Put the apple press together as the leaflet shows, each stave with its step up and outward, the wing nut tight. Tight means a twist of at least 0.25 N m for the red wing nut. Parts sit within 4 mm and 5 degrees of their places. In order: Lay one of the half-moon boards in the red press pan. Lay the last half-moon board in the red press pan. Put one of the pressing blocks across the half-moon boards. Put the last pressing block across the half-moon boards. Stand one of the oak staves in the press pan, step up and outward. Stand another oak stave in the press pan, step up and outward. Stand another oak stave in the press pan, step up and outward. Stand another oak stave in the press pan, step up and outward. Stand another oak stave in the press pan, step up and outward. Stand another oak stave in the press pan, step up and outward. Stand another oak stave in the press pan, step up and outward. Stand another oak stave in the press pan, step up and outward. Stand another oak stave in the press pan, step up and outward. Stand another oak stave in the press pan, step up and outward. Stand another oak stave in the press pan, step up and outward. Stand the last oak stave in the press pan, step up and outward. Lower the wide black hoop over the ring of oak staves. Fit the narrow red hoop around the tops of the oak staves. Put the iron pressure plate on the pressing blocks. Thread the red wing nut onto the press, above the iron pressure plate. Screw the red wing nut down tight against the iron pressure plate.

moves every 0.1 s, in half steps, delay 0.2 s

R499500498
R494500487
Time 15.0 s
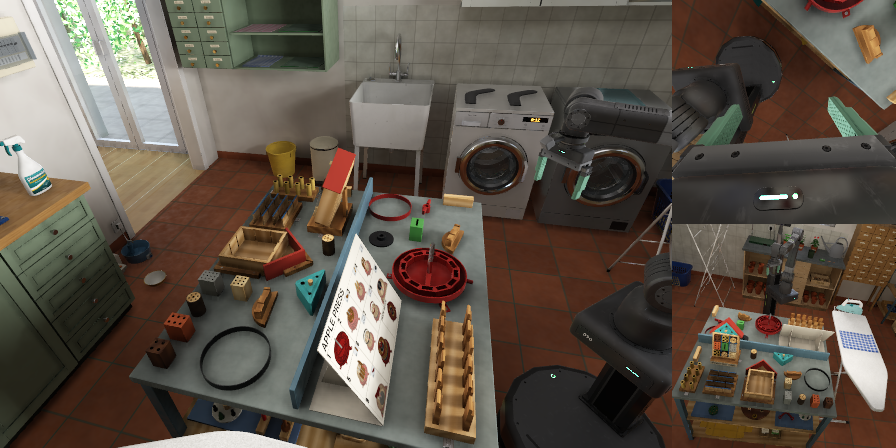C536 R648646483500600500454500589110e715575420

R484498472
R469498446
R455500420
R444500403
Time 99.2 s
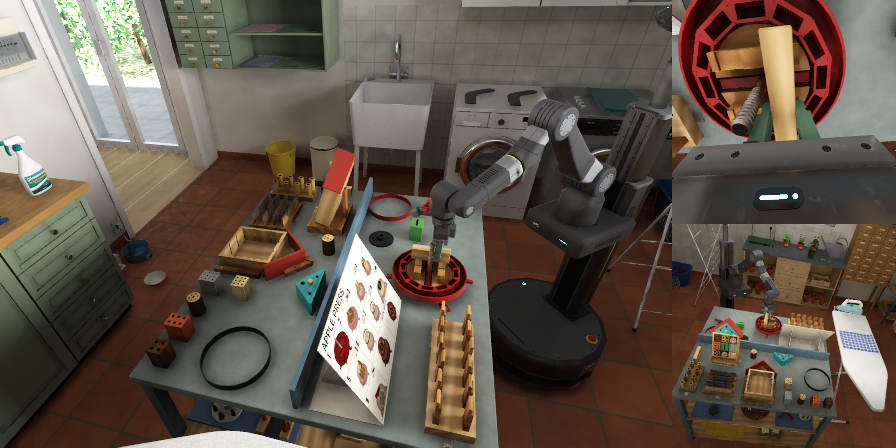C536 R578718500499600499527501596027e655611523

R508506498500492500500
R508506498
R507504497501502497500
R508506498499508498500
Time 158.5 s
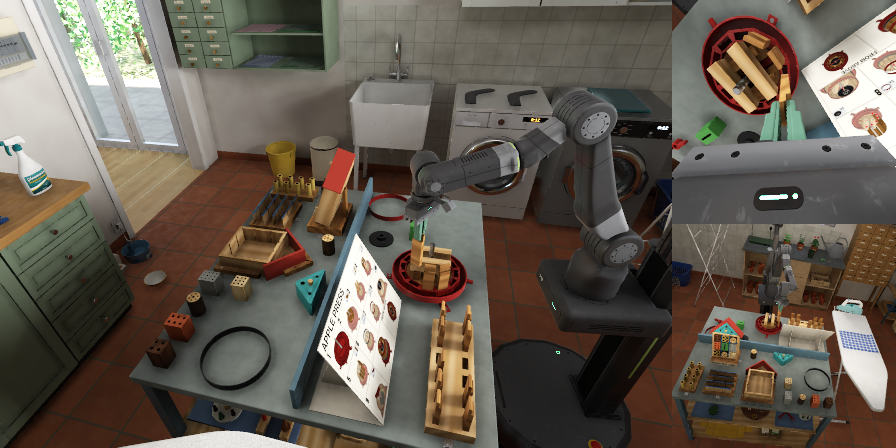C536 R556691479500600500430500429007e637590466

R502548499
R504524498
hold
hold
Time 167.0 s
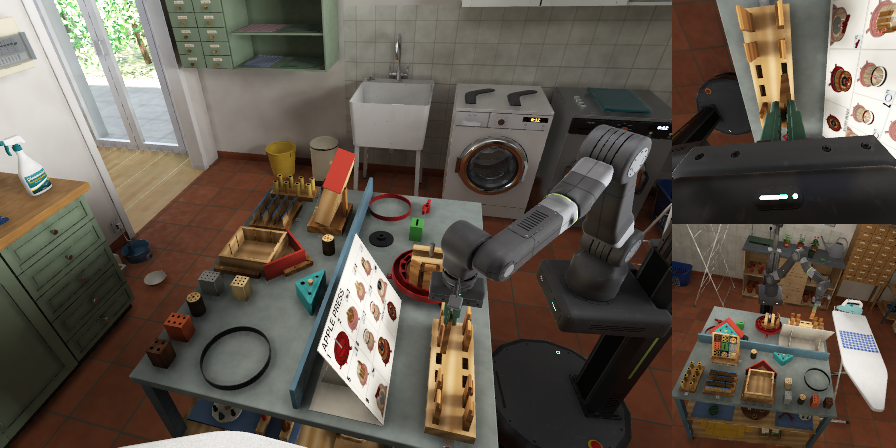C536 R559677400500600500403500523007e642594435

R491482615500482500500
R491496620500482500500
R491498620500480500500
R491498620502480499500
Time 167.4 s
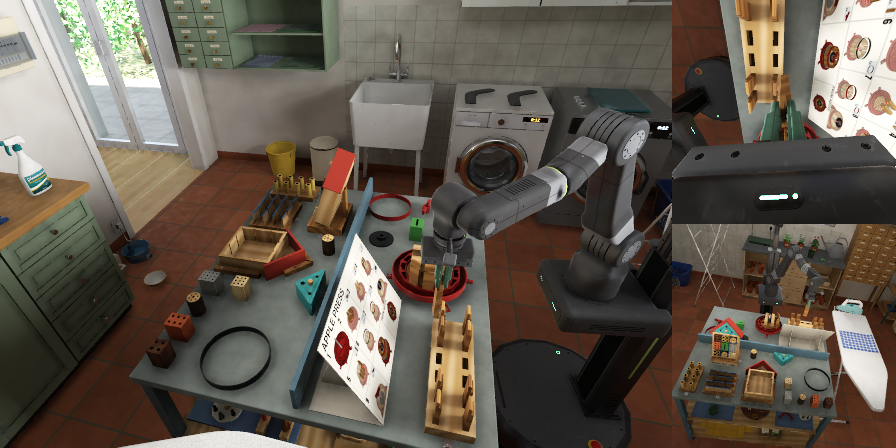C536 R556671427500600499400500508007e644589446

R491498620503480501500
R491498620501480502500
R491498620500480500500
R489498621500482500500
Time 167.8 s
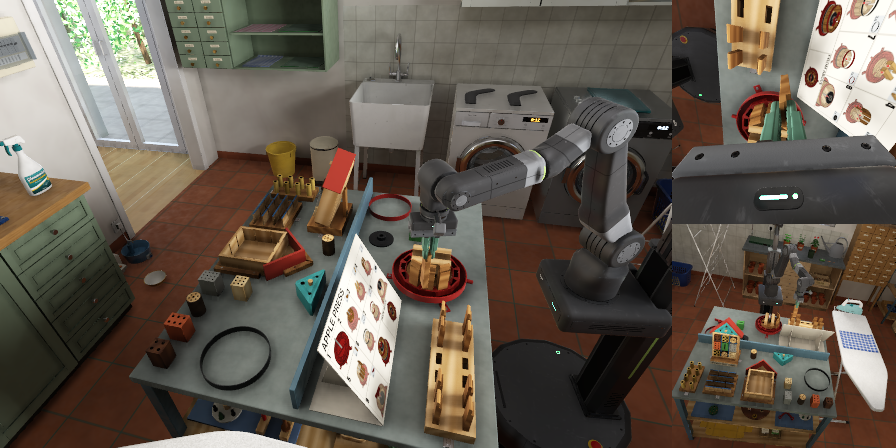C536 R554671450500600500400500495007e643587456

R489498621502482499500
R493508614503480501500
R494528603501482502500
R496552575500488500500
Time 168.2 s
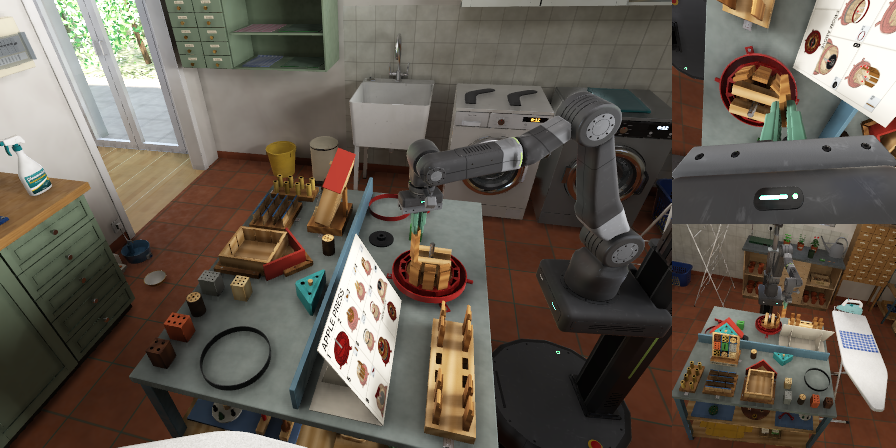C536 R551673480500600500402500478007e640588466

R497576539
R499590512503498501500
R501592502
R504580498
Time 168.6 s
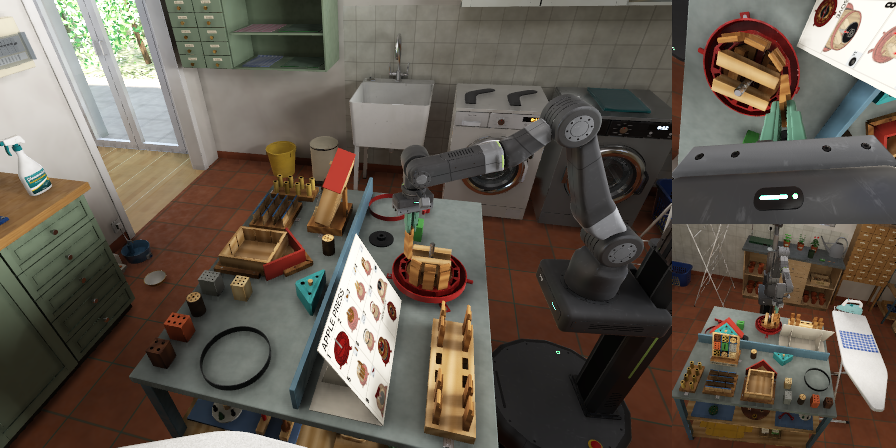C536 R550688488501600500403501474007e633592470

R504560498
R502536499
hold
R503500501
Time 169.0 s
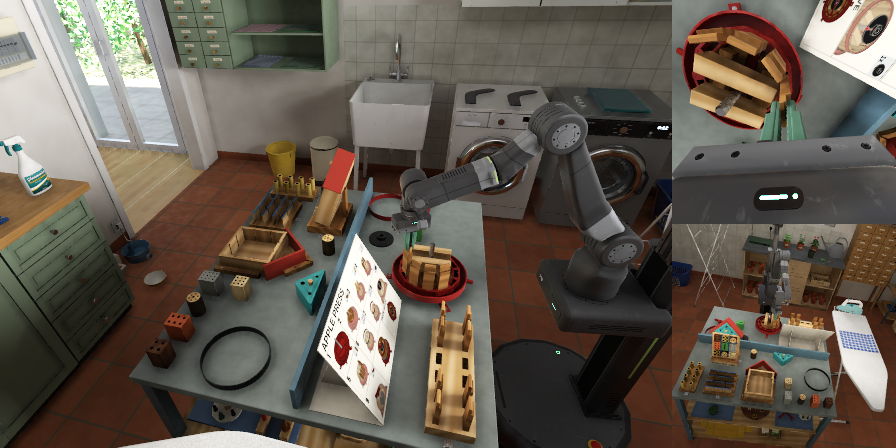C536 R550702488500600500404500474007e628596470

hold
hold
R502500499
R502502499498500501500
R503504501
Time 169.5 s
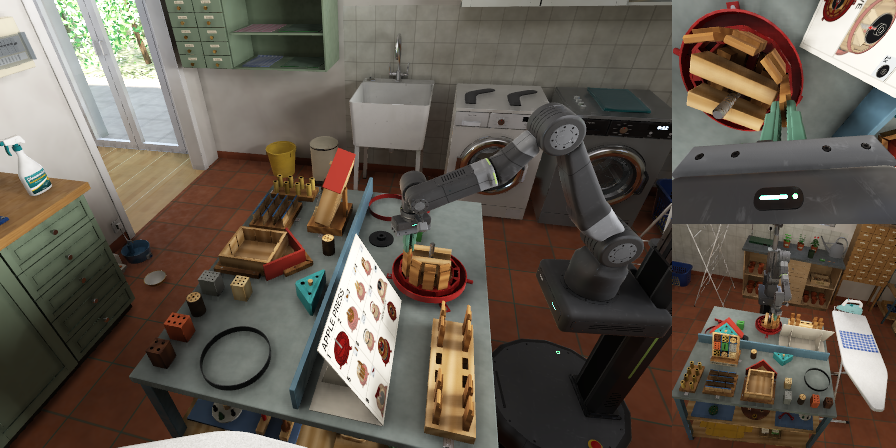C536 R550702488500600500404500474007e628596470

R503506501
R502508499
R502508499
R503508501
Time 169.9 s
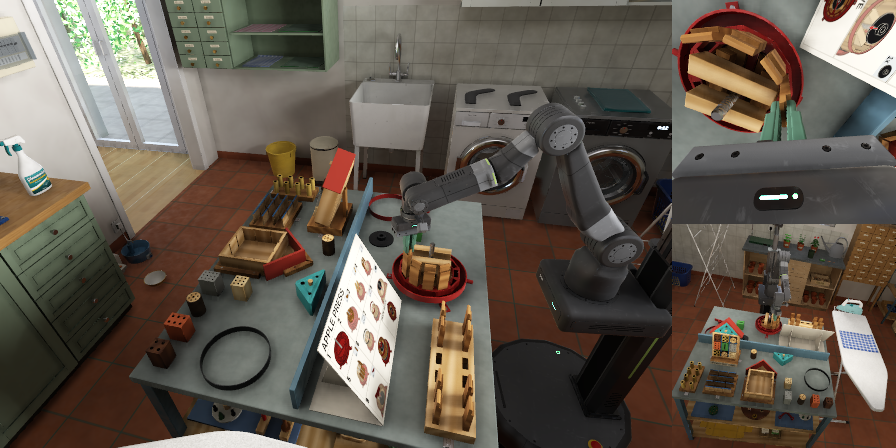C536 R551704488500600500404500474007e627597470

R503510501
R502510499
R502508499
R502508499
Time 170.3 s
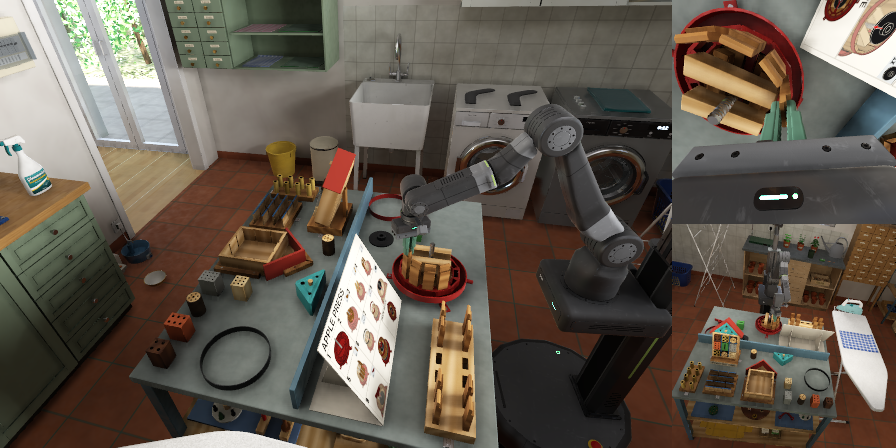C536 R551706488500600500404500474007e626597470

R502508499
R502510499
R502508499
R503506501
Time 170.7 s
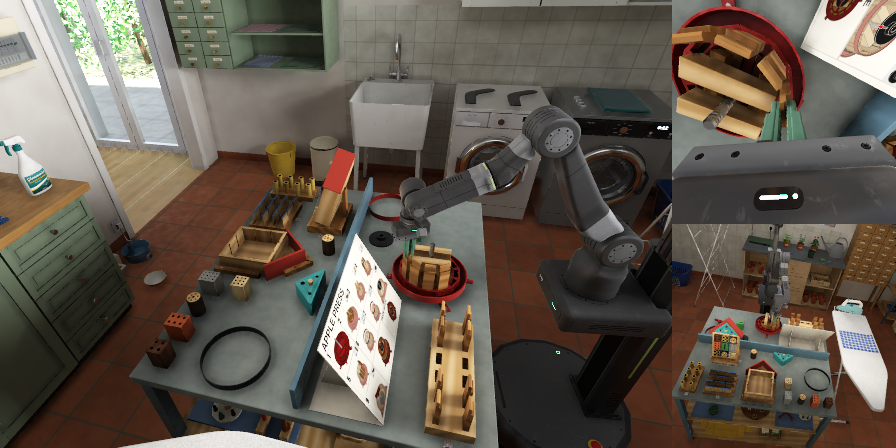C536 R551708488500600500404500474007e625598470

R503506501
hold
R502500499
hold
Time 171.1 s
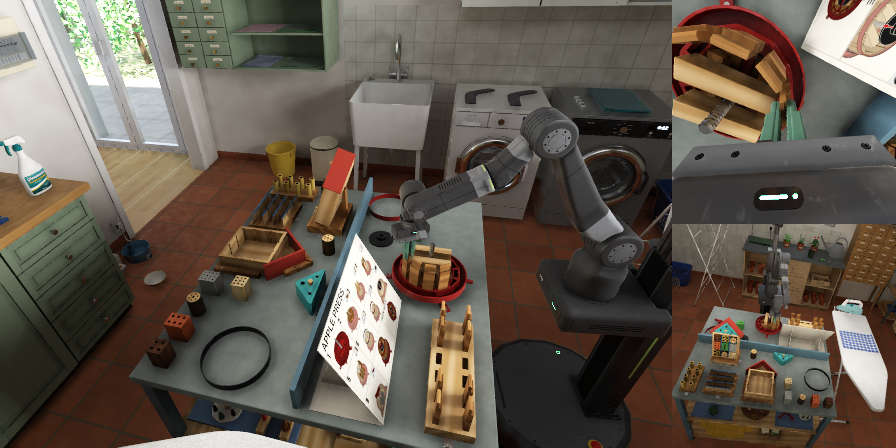C536 R551710488500600500404500474007e625599470

hold
R502498499500500500511
hold
hold
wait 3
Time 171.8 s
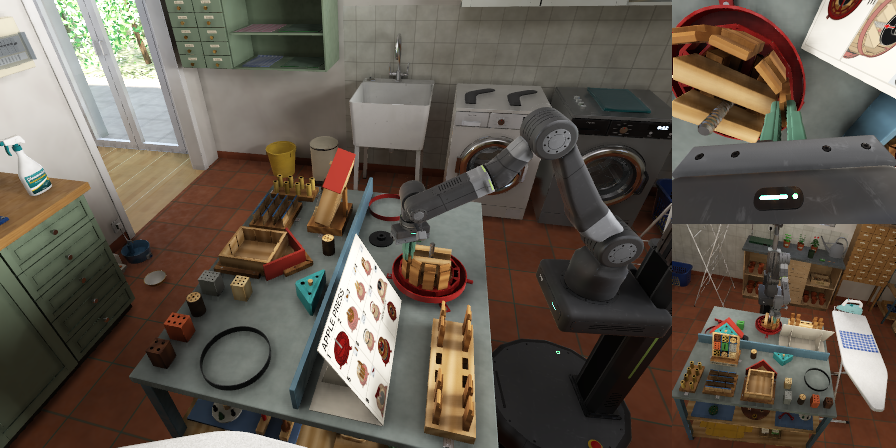C536 R551710488500600500404500474016e625599470

R503490501
R503472501
R506454488500502500500
R510442466500508500500
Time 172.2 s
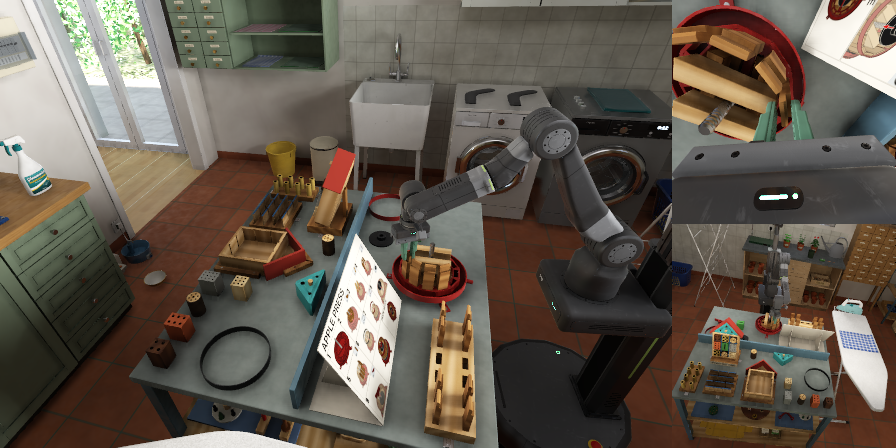C536 R551709488500600500404500474018e626598470

R516452437500514500508
R522476412500520500500
R526494397500526500500
R527500389500526500500
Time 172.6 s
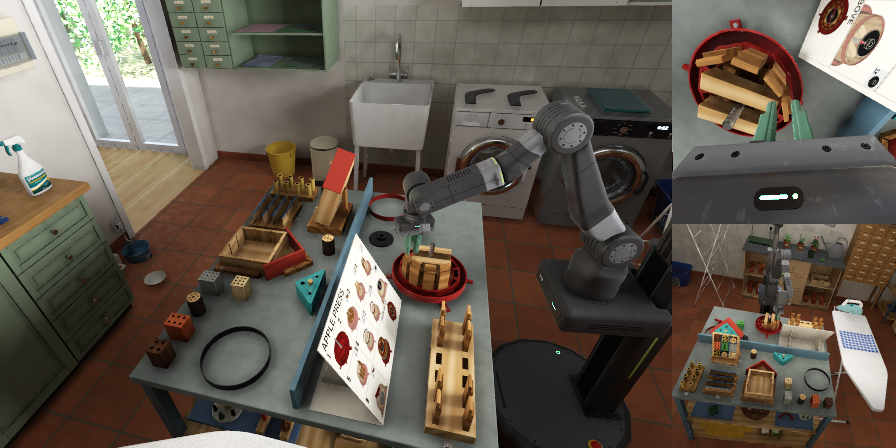C536 R553699478500600500402500482018e633593464

R528498389499526498500
R528498389499526498500
R528500389500526500500
R527498389498526501500
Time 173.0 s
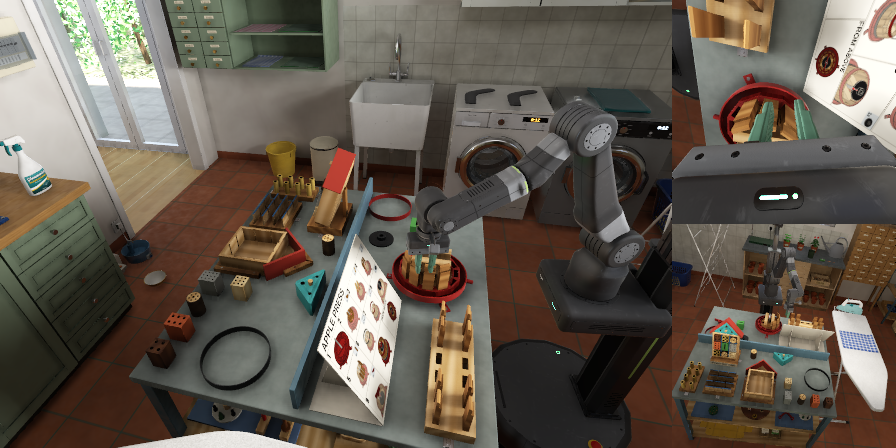C536 R559699453500600500400500502026e638591454

R526508401498524501500
R523526418498520501500
R515540444499514498500
R508542476
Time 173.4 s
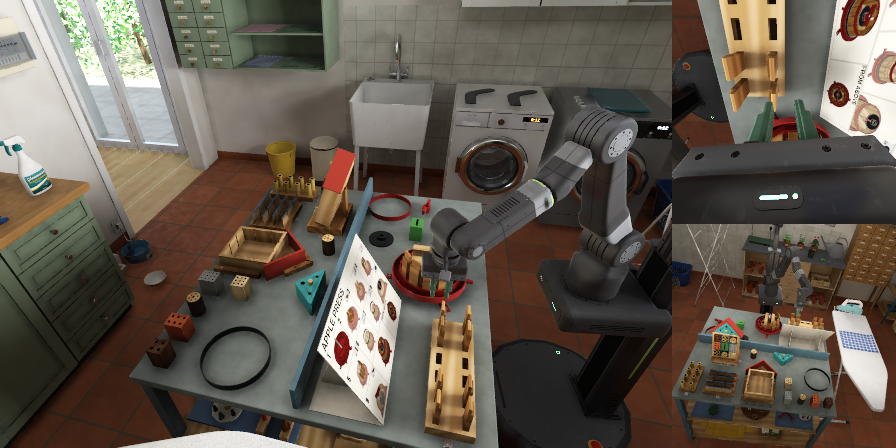C536 R564700430500600500402500521026e640591444

R503530496498502501500
hold
R504500503
R503498501
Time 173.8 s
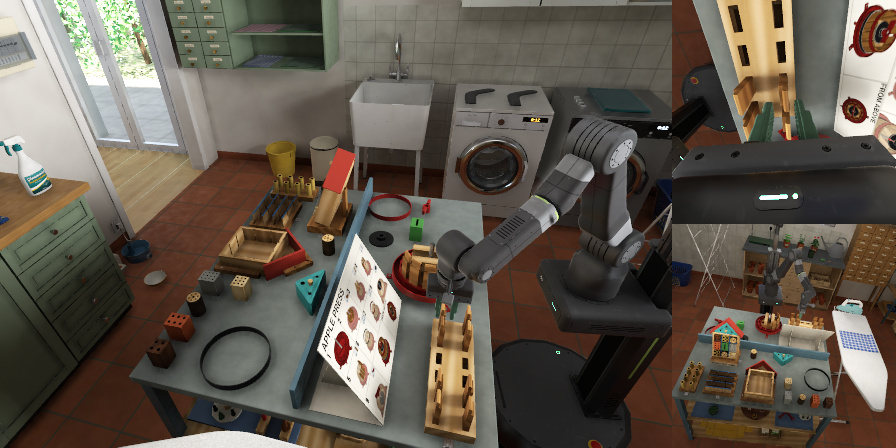C536 R565708424500600500403500526026e637594442

hold
R501508502
R502524504
R500536504
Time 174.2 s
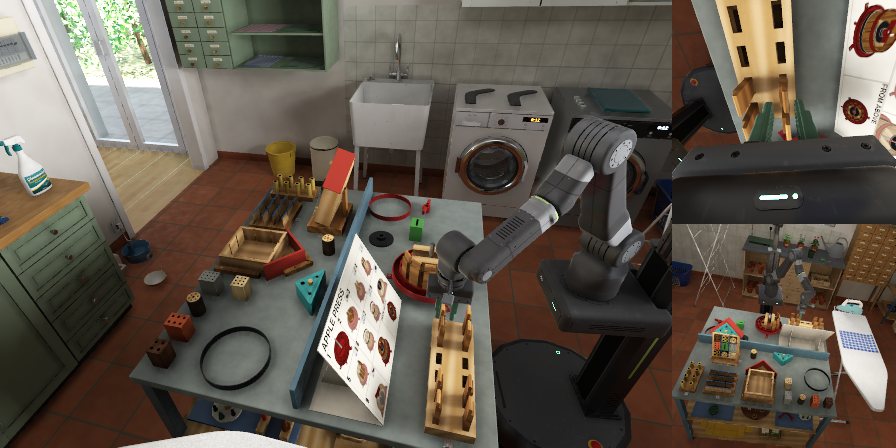C536 R565708424500600500403500526026e637594441

R502536504
R502526504
R504512503
R504504503500500500474
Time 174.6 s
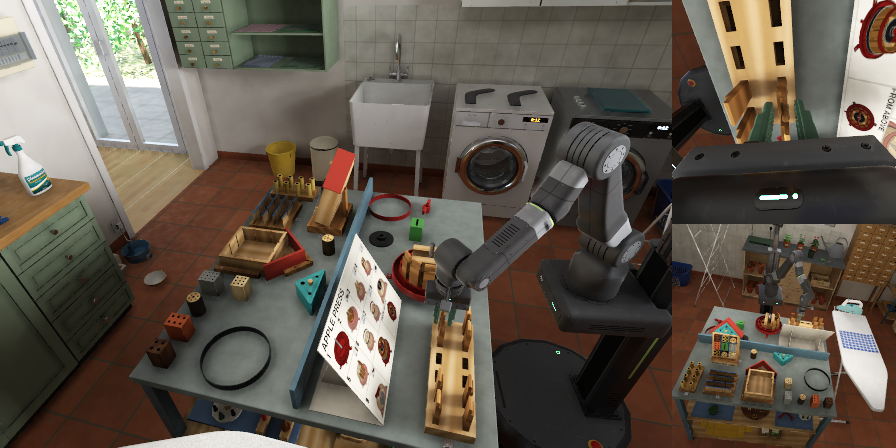C536 R565716424500600500403500526026e633597440

hold
hold
hold
hold
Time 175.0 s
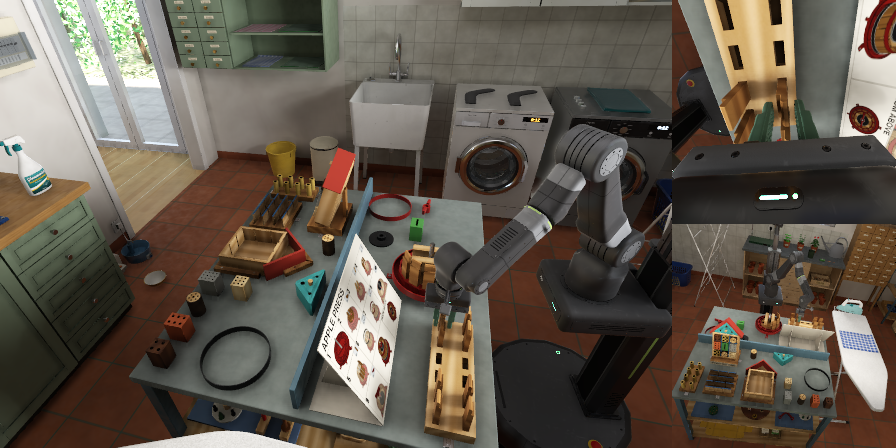C536 R565717425500600500403500526026e633597440

hold
hold
hold
R503486501
R503466501
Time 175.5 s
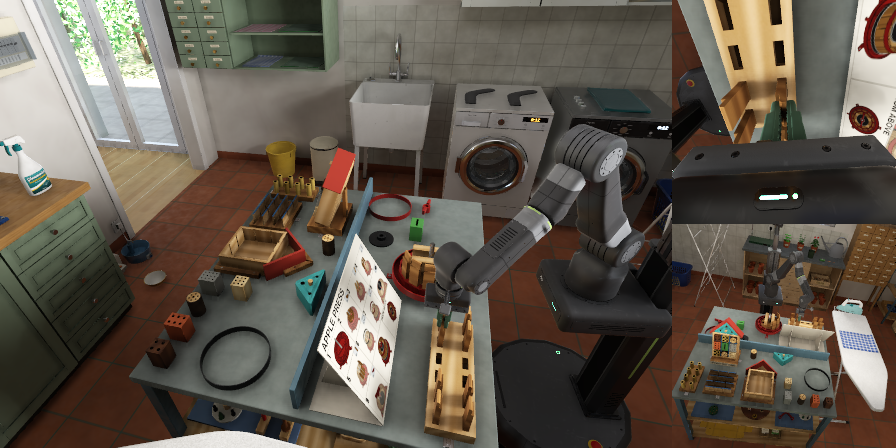C536 R565717425500600500403500526007e633597440

R501438502
R501408502
R503390501
R503386501
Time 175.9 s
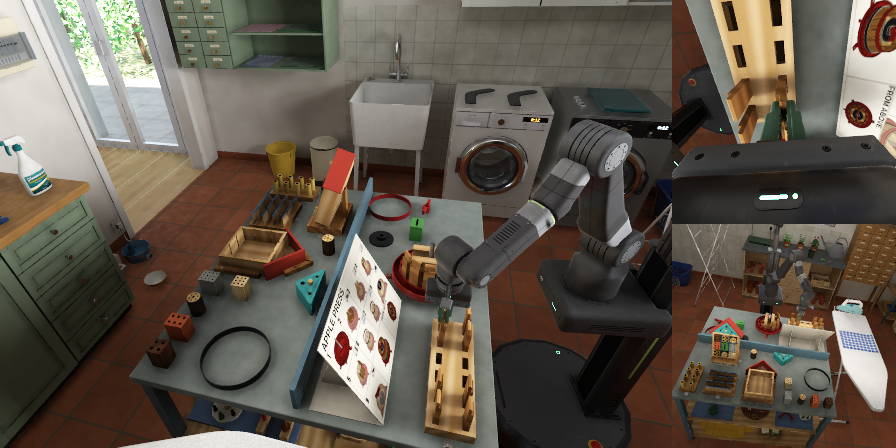C536 R565707425500600500403500526007e639593443

R503388505
R507390514500502500500
R517408541500510500500
R530440576500522500500
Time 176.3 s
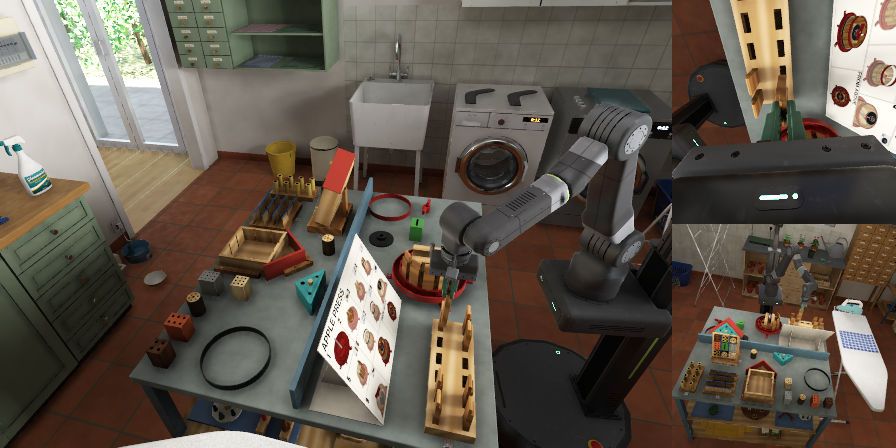C536 R566679426500600500404500526007e649586448

R541470604500530500500
R547488615500532500500
R548498619500532500500
R548500619502532499500
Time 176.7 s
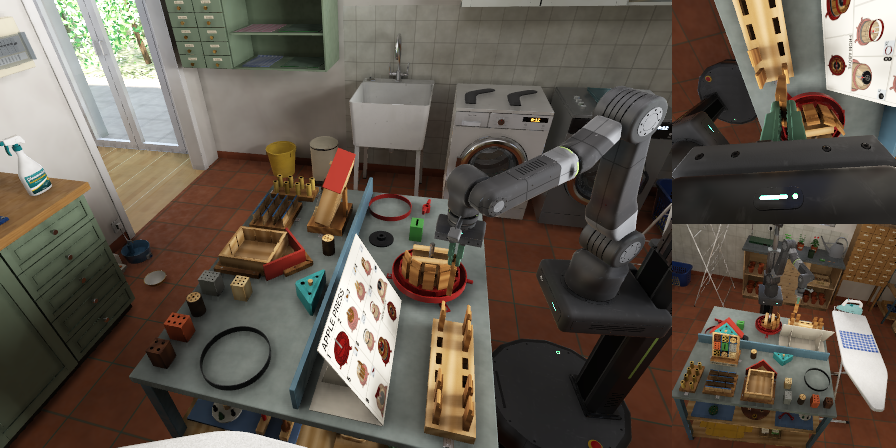C536 R572671443500600499410500543007e660580458

R546508613502532499500
R543522608502530499500
R532546585502524499500
R519574549502514499500
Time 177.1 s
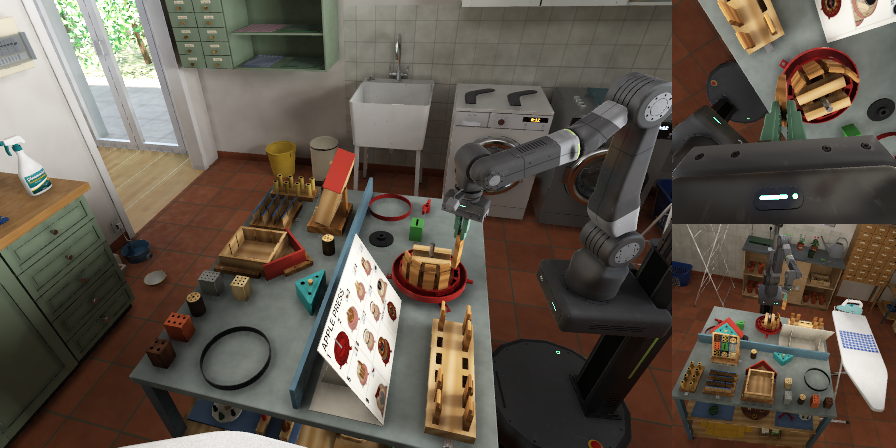C536 R584673472500600499424500565007e668578466

R507594519
R503600505
R503588501501500502500
R502564499
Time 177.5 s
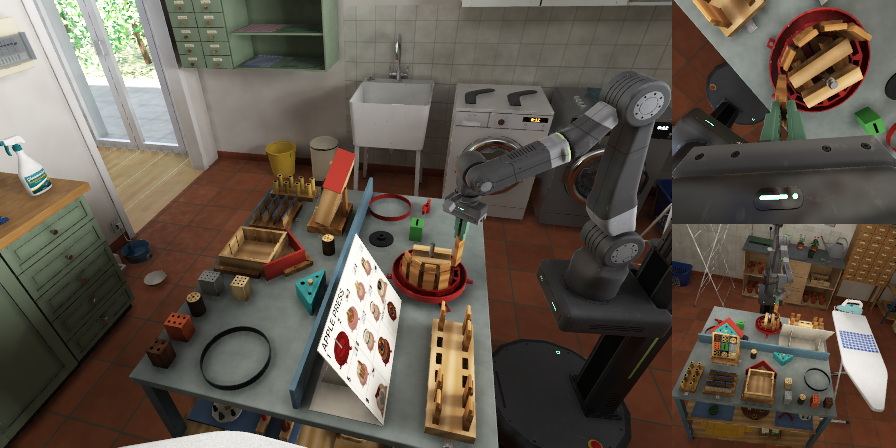C536 R586690478501600500429501570007e660580467

R502538499
R502516499
hold
hold
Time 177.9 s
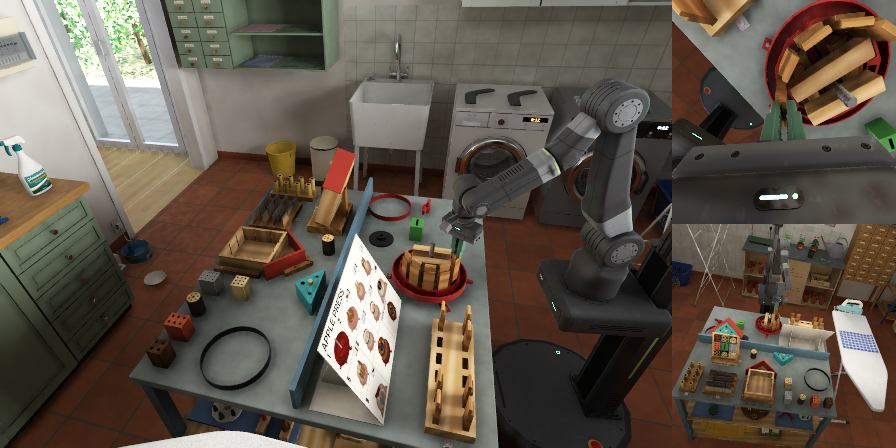C536 R586702478500600500429500570007e654582466

hold
hold
R503502501
R503506501
R502508499
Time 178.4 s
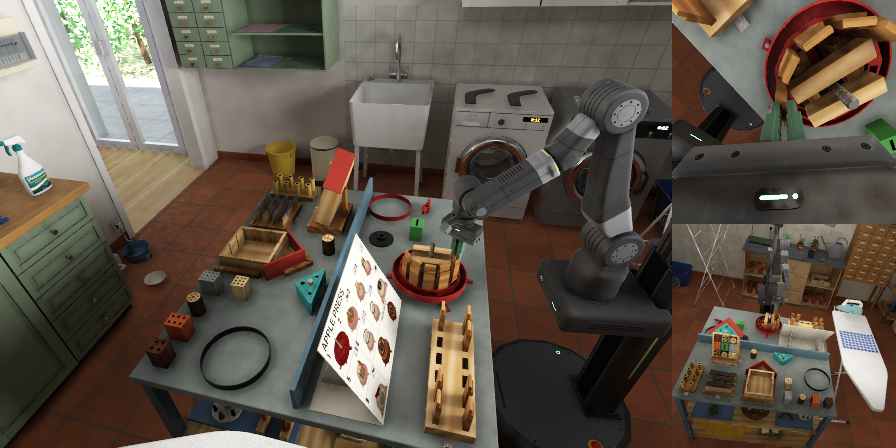C536 R586703478500600500429500570007e654582466

R502508499500502500500
R503508501
R503510501
R502510499
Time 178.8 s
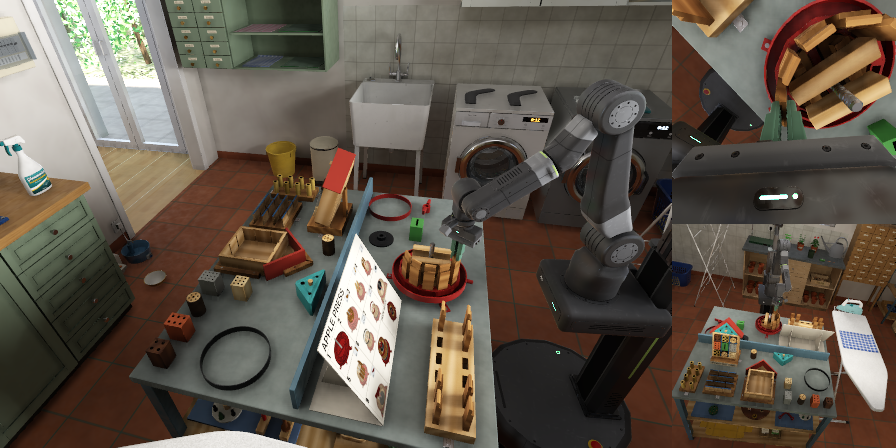C536 R586705478500600500429500571007e652583466

R502508499
R502508499
R502508499
R502510499
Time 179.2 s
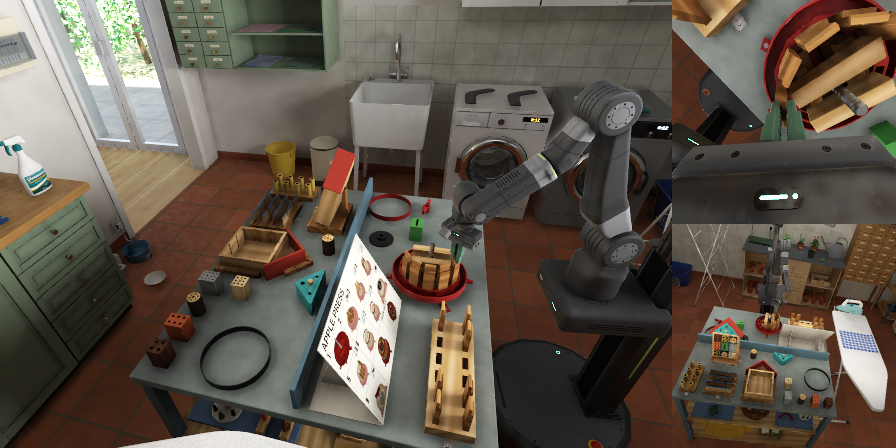C536 R586707478500600500429500571007e651583466

R503510501
R503510501
R502508499
R502506499
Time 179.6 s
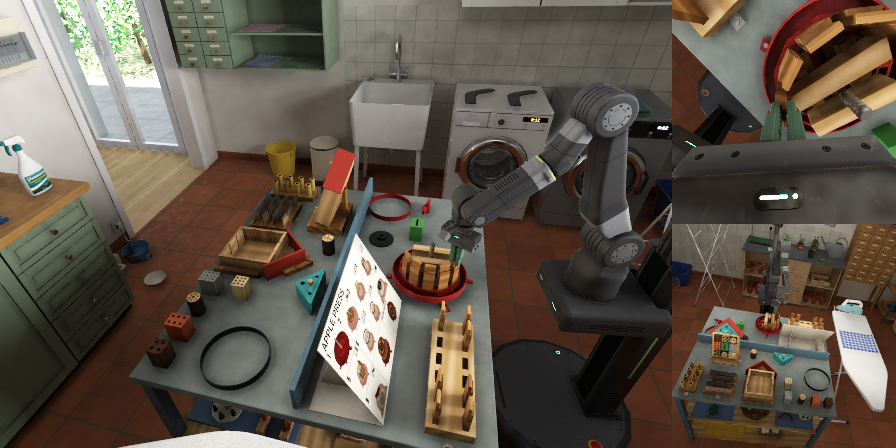C536 R586710478500600500429500571007e649584466

hold
hold
R503502501497500499511
hold
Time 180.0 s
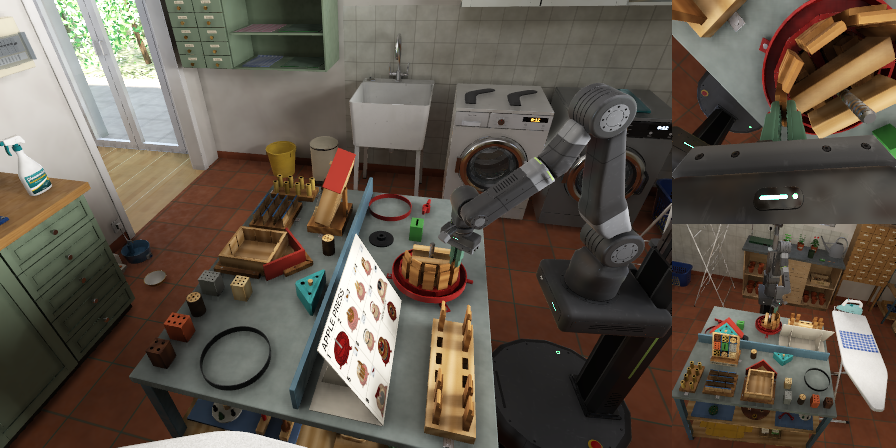C536 R586710478500600500429500571007e649584466

R502500499500500500500
hold
hold
hold
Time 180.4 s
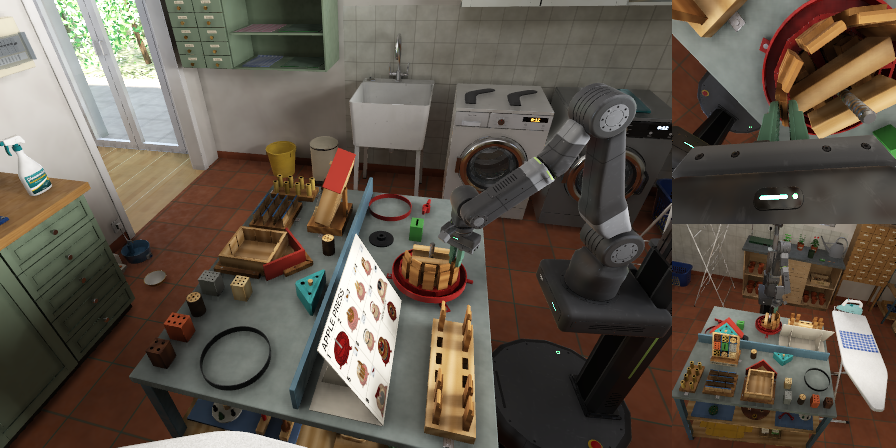C536 R586710478500600500429500571018e648584466

R503496501
R503480501
R500460496500504500500
R491448473500522500500
R482448444500544500508
